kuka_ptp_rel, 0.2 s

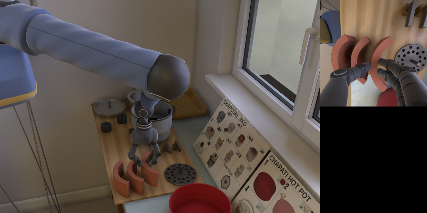R joints 79 60 -119 120 -58 -23 161, 506 -359 881, -1 1 -100, 96 -27 -1, 16, tips 0 -19 176, 15 20 178, -15 20 177. Torso joints 927. Camera -96 -1410 1847, 47 73 -50, 84 -54 1

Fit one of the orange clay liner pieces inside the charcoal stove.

PTP_REL {A1 4.86, A2 -0.95, A3 0.30, A4 2.36, A5 -4.01, A6 2.96, A7 -3.58}
GRIP(1.1)
SET_index({index_x 0.0, index_y -1.2, index_z -0.1})
